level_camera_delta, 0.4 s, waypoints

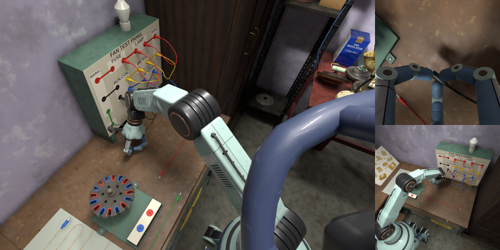R -207 796 498, -17 94 -31, 23 34 91, 12, tips 0 -16 131, 11 6 132, -12 6 132. Base. Camera 852, 4 77 63, 100 -5 0

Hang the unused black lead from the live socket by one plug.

R555467515503552523488t500502499i496499498m504499498 B500500500
